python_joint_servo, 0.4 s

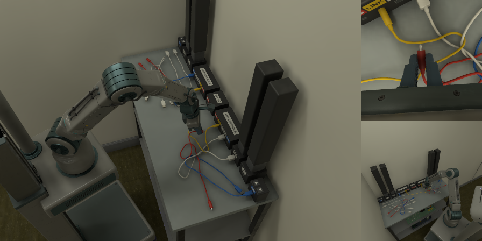R joints 46 36 37 114 -58 32 71, 552 -172 65, 23 -18 -96, -62 -78 0, 11. Torso joints 545. Base. Camera -1 -788 1168, 37 50 -78, 81 -59 0
arm.servo_j([0.798, 0.630, 0.643, 1.991, -1.015, 0.555, 1.231])
arm.gripper.move(0.011)
torso.move(0.545)
base.move(0.000, 0.000, 0.000)

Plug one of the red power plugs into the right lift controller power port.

arm.servo_j([0.734, 0.776, 0.708, 1.830, -1.042, 0.582, 0.955])
arm.gripper.move(0.000)
